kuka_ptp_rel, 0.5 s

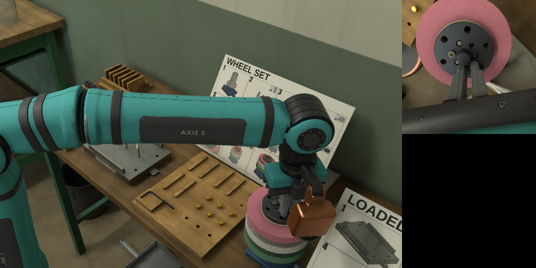R joints 61 1 94 0 85 84, 359 -532 1007, 0 -1 -100, 58 -82 1, 9. Base. Camera -211 -608 1644, 70 34 -62, 44 -90 0

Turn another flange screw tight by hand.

PTP_REL {A1 -0.03, A2 -0.10, A3 0.13, A4 -0.02, A5 -0.36, A6 -1.05}
GRIP(23.6)
